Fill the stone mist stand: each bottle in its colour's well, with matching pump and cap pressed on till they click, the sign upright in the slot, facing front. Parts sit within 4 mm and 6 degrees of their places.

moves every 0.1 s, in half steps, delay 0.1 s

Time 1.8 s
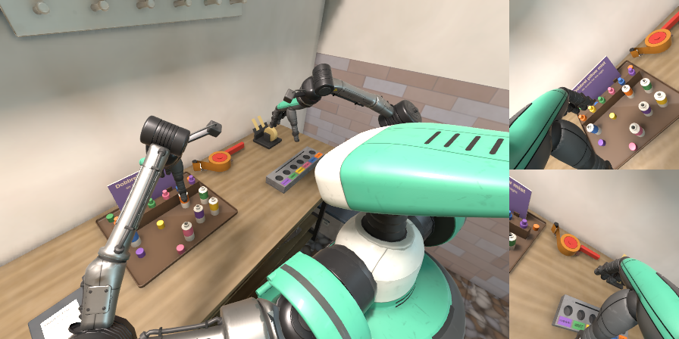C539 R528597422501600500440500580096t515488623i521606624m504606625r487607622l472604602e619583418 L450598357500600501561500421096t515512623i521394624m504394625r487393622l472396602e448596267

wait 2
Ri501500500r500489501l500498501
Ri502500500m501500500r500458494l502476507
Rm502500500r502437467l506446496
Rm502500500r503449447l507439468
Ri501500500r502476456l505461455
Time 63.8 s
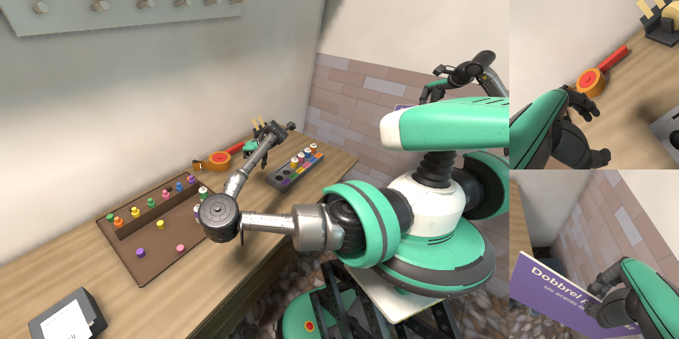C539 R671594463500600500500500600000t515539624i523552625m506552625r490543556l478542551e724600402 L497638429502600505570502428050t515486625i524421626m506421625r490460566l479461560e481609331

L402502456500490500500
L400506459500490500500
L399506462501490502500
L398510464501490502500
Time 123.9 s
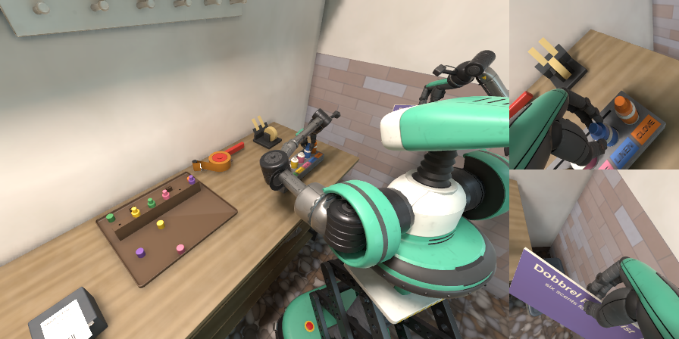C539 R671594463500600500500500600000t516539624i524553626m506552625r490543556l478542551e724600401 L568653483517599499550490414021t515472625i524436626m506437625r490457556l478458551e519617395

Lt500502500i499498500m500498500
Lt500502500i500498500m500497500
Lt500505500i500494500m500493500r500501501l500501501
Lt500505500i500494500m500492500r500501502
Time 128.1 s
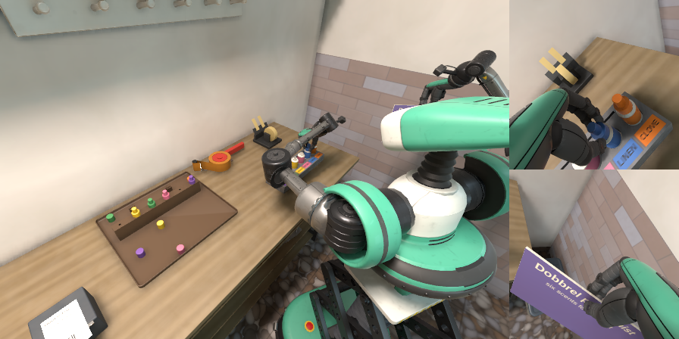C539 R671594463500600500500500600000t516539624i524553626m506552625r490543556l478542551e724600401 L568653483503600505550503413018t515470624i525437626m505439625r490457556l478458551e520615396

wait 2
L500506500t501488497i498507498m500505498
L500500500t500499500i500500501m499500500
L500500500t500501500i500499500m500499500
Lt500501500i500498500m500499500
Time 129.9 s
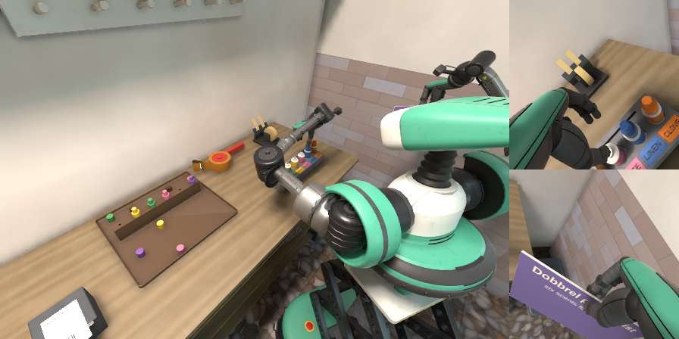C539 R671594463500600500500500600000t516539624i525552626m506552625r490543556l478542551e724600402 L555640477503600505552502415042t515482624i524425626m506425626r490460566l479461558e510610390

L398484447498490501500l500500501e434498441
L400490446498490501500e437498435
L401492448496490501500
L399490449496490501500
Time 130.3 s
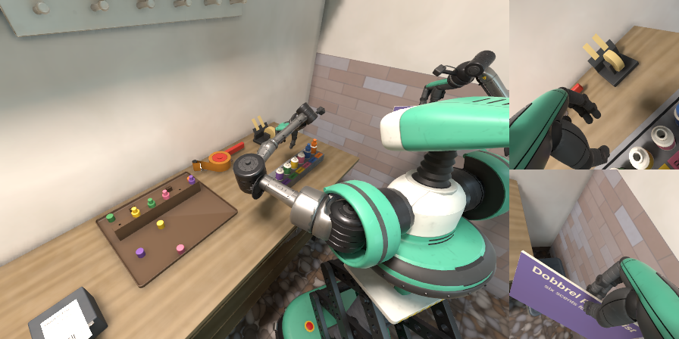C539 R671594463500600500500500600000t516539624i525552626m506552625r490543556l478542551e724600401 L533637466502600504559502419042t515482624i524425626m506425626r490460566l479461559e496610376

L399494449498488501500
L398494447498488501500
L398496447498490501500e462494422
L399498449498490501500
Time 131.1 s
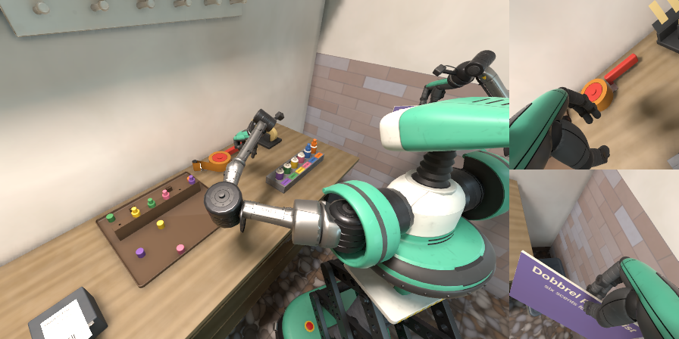C539 R671594463500600500500500600000t516539624i525552626m506552625r490543556l478542551e724600402 L490636444502600503570501429042t515482624i524425626m506425626r490460566l479461559e482610345

L398502447498488501500
L399502449498488501500e496490440
L401502448498490501500
L401502448499490503500
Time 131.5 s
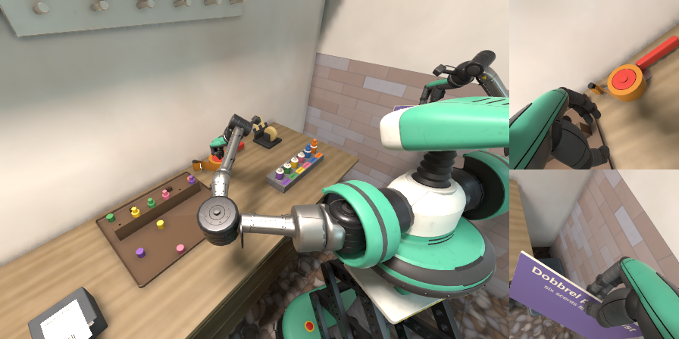C539 R671594463500600500500500600000t516539624i525552626m505552625r490543556l478542551e724600401 L468636433501600502576500435042t515482624i524425626m506425626r490460566l479461559e481608332

L398506447499490503500
L399506449498490501500
L399506449498488501500
L399508449499488503500
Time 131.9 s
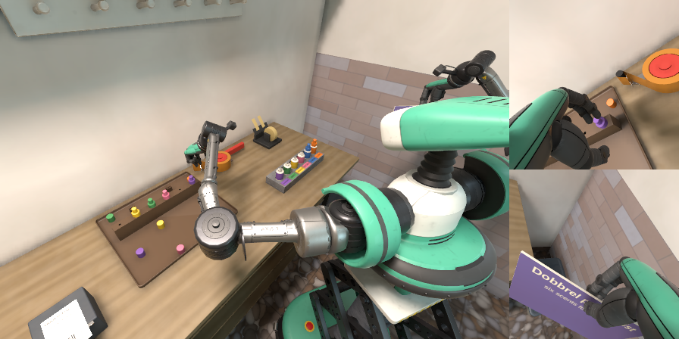C539 R671594463500600500500500600000t516539624i525552626m505552625r490543556l478542551e724600401 L446637422501600500581500441042t515482624i524425626m506425626r490460566l479461559e481608324

L401512448501490502500
L401514448500490500500
L402522450498492501500
L411532453499494503500
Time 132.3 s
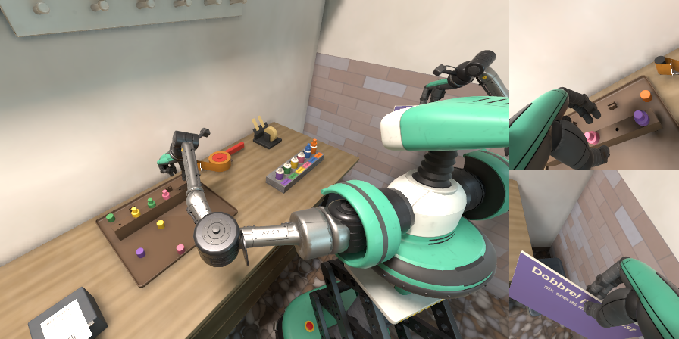C539 R671594463500600500500500600000t516539624i525552626m505552625r490543556l478542551e724600401 L422642410501600500585499447042t515482624i524425626m506425626r490460566l479461559e482608322

L437544467
L464546481
Rm500493497 L487528492
L497508497
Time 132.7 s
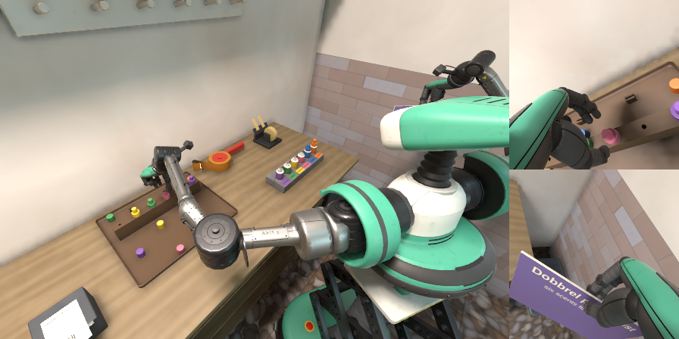C539 R671594463500600500500500600000t516539624i525552626m505552626r490543556l478542551e724600401 L415649406500600500585500448042t515482624i524425626m506425626r490460566l479461559e482609321

hold
hold
L503510501t500497501i499504500m500504500
L503520501t500497500i499503499m500502499
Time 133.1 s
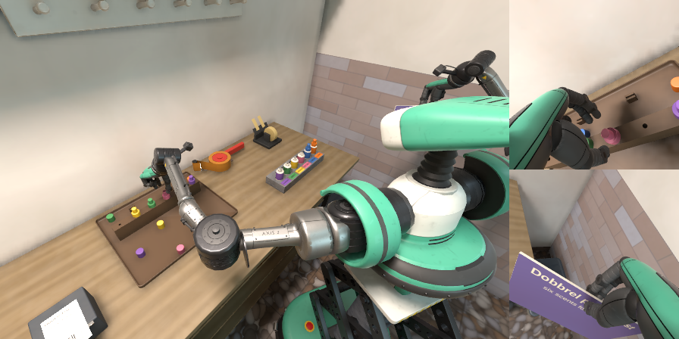C539 R671594463500600500500500600000t515539624i525552626m505553626r490543556l478542551e724600401 L416650406500600500585500448041t515482624i524426626m506426626r490460566l479461559e482609321

Ri497490495m500492495 L503526501t501489499i499507499m500506499r500500498l500500499
L503526501t500496500i500504500m500504500r500499500l501500500
L503530501t500496500i500504500m500504500r500499500
L501532502t499498500i500504500m500504500r500500501l500500501
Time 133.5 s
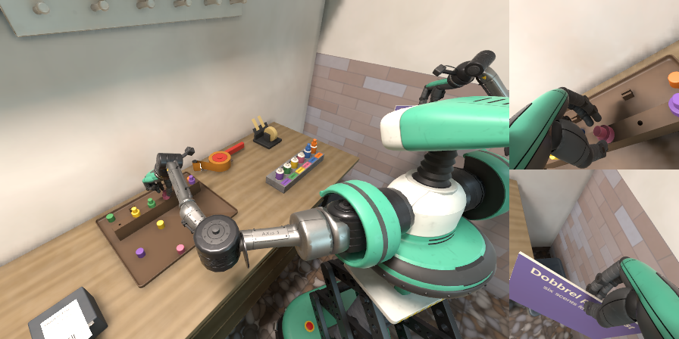C539 R671594463500600500500500600000t515539624i525552625m505553625r490543556l478542551e724600401 L416656406500600500585500448028t515475624i523432625m506431625r490459566l479461559e482610321

L500520500t500496500i500505500m500505500
L500506500t500496500
Lt500501500i500504500m500504500
L500500500i500499500m500505500
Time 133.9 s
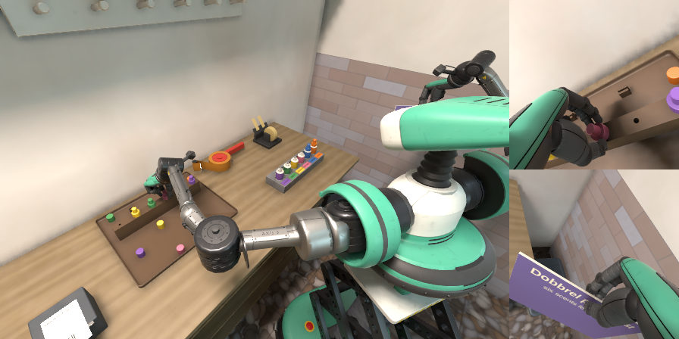C539 R671594463500600500500500600000t515539624i525552625m505553625r490543556l478542551e724600401 L416658407500600500585500448022t515473625i524436626m506436625r490460566l478461560e482610321

Lt500494499i500503499m500502499
L500502500t501484496i499505498m500504498r500500497l501500498
Lt502481495i499508498m500505497
Lt502484495r500500497l501499497
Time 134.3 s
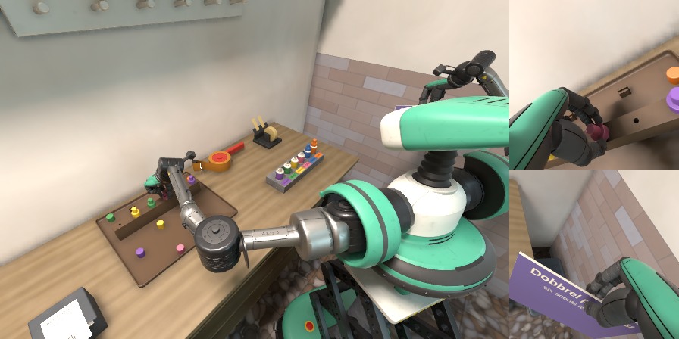C539 R671594463500600500500500600000t515539624i525552625m505553625r490543556l478542551e724600401 L416659407500600500585500448019t515471624i523436625m506437625r490460564l479461558e482610321

Lt502485496i499508498m500507498r500500497l501500497
Lr500500497
L500496500i499509497m499507497r500500497l500500498
L500476500t502484495r500500497l500500498
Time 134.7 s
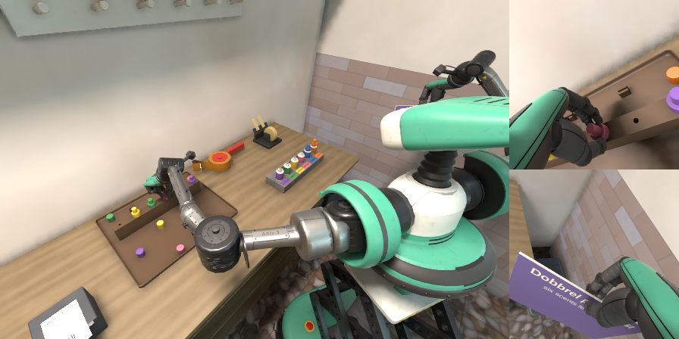C539 R671594463500600500500500600000t515539624i525552625m505553625r490543556l478542551e724600401 L416658407500600500585500448019t515470624i524436625m506437625r490460561l479461555e482610321

L500450500l500500498
L500432500t502483495r500499497l500499498
L503424501i498509497m500507497l500499498
L516416509t502482494
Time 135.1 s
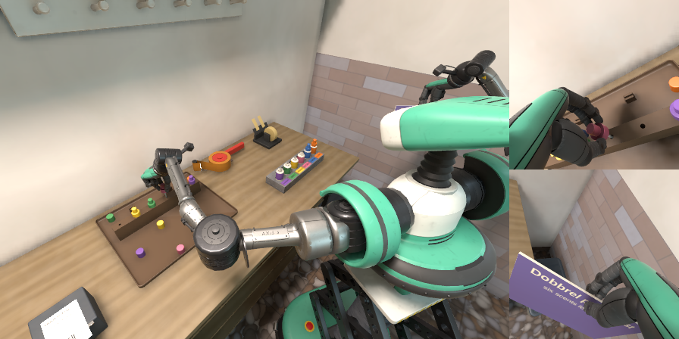C539 R671594463500600500500500600000t515539624i525552625m505553625r490543556l478542551e724600401 L416646407500600500585500448018t515470624i524437625m506438625r490459558l478460553e482609321

L536414517i498510497r500499499l500499499
L561428529500504500500t502480494m500508497l500499499e496486508
Rt503518493i496489496 L580444540500508500500t502479493i499512496m500509496r500499499
L589460542501510497500r499499499
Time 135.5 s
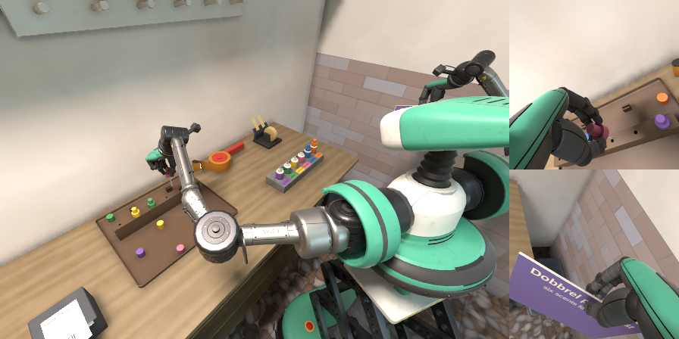C539 R671594463500600500500500600000t515539624i524552626m505553625r490543556l478542551e724600401 L430629413499600501583501445018t515470624i524437625m506438625r490458557l478458551e481606323

L595472545501510497500i498512496
L597478546501510497500r500499499
L599482545502510499500
L599486545500510500500
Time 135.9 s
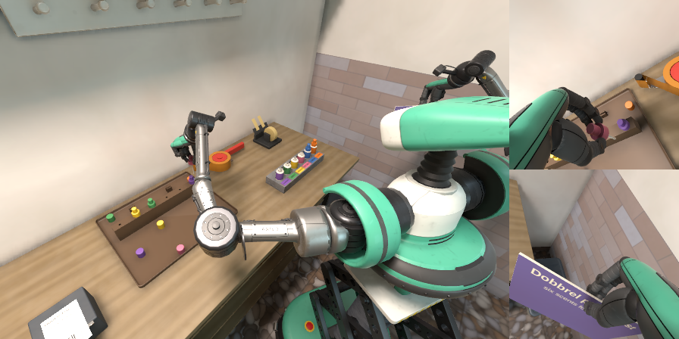C539 R671594463500600500500500600000t515539624i524552626m505553625r490543556l478542551e724600401 L449625422500600502579501439018t515470624i524437625m506438625r490458556l478458551e481606326

L597488546499510498500
L598490548501510497500e499494539
L600492547501510497500
L600494547501510497500
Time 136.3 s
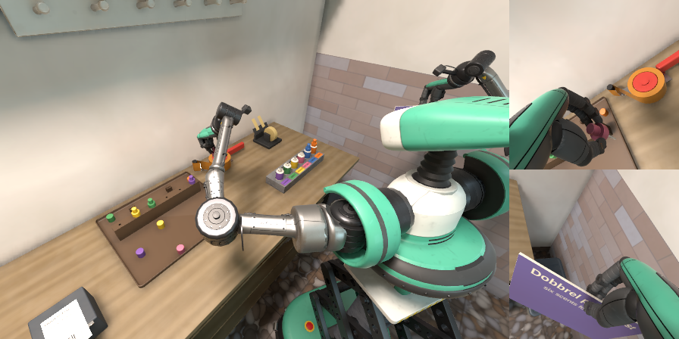C539 R671594463501600500500500600000t515539624i524552626m505553625r490543556l478542551e724600401 L472623433501600502574501433018t515470624i524437625m506438625r490457556l478458551e481606334

L600494547501510497500
L599496545502510499500
L599498545502510499500
L597500546499510498500e514492563
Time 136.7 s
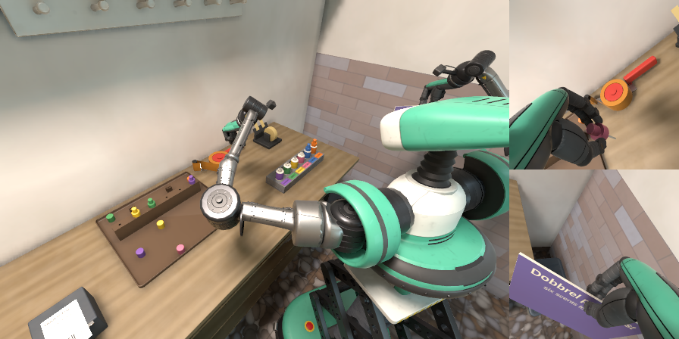C539 R671594463501600500500500600000t515539624i524552626m505553625r490543556l478542551e724600401 L494622443501600503569501428018t515470624i524437625m506438624r490457556l478458551e482606347

L600500547499510498500e517494566
L599498545502510499500e522496569
L599502545502510499500e527498571
L598500548502510499500e531496570
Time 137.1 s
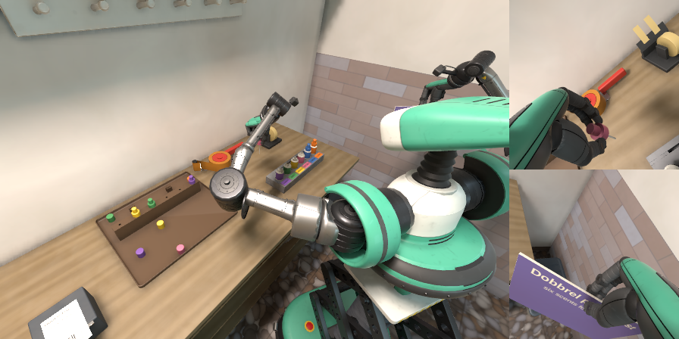C539 R671594463500600500500500600000t515539624i524552626m505553625r490543556l478542551e724600401 L512622452502600503565501424018t515470624i524437625m506438624r490457556l478458551e487605361

L598506548502510499500e535500568
L599508545502510499500e541498568
L599508545502510499500e544496565
Ri497488495 L599510545501510497500
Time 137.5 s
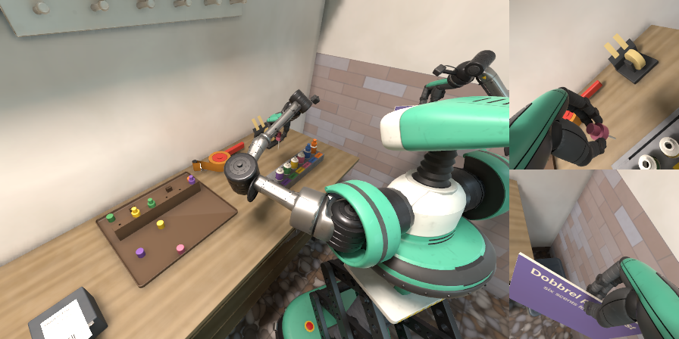C539 R671594463500600500500500600000t515539624i524552626m505553625r490543556l478542551e724600401 L534624462502600504559502419018t515470624i524437625m506438624r490457556l478458551e496604376

L596516544501508497500
L595524545504508499500
L587532541
L561544527
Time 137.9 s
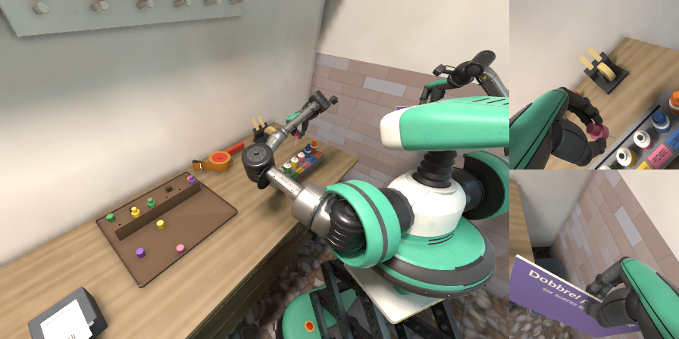C539 R671594463500600500500500600000t515539624i525551626m505553625r490543556l478542551e724600401 L554629471503600504555502416018t515470624i524437625m506438624r490457556l478458551e508606389

L533548514e518514515
L512532504
hold
L499500498500502500500
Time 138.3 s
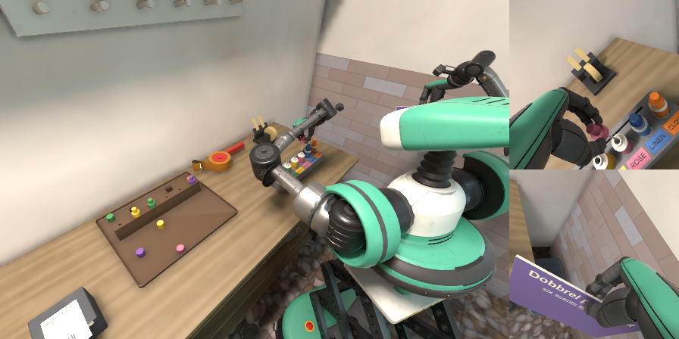C539 R671594463500600500500500600000t515539624i525551626m505553625r490543556l478542551e724600402 L558636473503600505555502416018t515470624i524437625m506438624r490457556l478458551e511608391

hold
hold
L500508500497500499500
L503520501494500500500
